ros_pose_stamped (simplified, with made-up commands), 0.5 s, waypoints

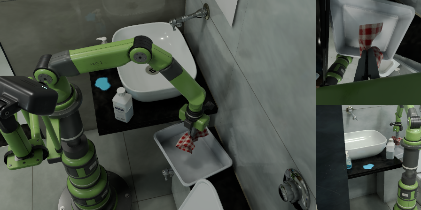R 478 -146 749, 0 0 -100, 62 -79 0, 4. Camera 173 -875 1847, 14 63 -76, 97 -23 -1
pose: {position: {x: 0.4784, y: -0.1461, z: 0.7485}, orientation: {x: -0.945, y: -0.326, z: 0.001, w: 0.001}}
gripper: {position: 0.0036}

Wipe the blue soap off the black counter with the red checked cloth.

pose: {position: {x: 0.4640, y: -0.1339, z: 0.7944}, orientation: {x: -0.943, y: -0.332, z: -0.001, w: -0.001}}
gripper: {position: 0.0059}
